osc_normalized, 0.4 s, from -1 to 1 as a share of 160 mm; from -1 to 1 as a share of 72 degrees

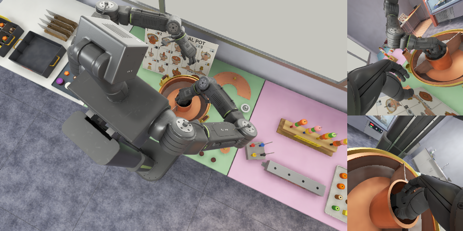R 310 -72 153, 0 12 -99, -81 58 7, 38, tips 12 11 104, 20 62 106, 4 62 105, -9 36 47, -18 35 43. L 461 27 263, 0 -9 -100, 9 99 -9, 26, tips 13 -20 104, 20 -59 105, 6 -59 105, -8 -34 55, -18 -33 50. Base. Camera -17 -271 1228, 20 17 -96, 63 -77 0

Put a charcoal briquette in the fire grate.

[0.000, 0.000, -0.003, 0.000, 0.000, 0.000, 0.42, 0.000, 0.000, 0.000, 0.000, 0.000, 0.000, 0.000, 0.000, 0.000, 0.000, 0.000, 0.000, 0.000, 0.000, 0.000, 0.000, 0.000, 0.000, 0.000, 0.000, 0.000, 0.36, 0.000, 0.000, 0.000, 0.000, 0.000, 0.000, 0.000, 0.000, 0.000, 0.000, 0.000, 0.000, 0.000, 0.000, 0.000, 0.000, 0.000, 0.000]
